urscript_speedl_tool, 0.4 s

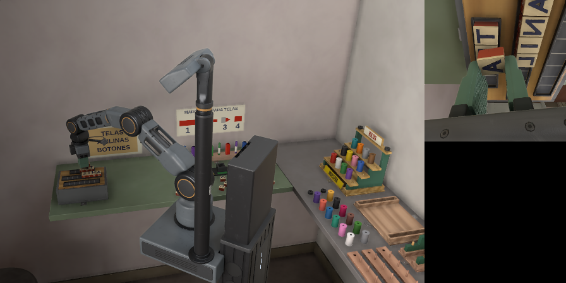R -542 967 1597, 1 100 -1, 43 -1 -90, 23. Base. Camera 1095, 1 47 88, 100 -3 0

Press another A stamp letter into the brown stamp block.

speedl(in_tool([-0.093, -0.035, 0.012, 0.00, -0.02, 0.40]), a=5)
rq_move(255)
set_base([0.000, 0.000, 0.000])
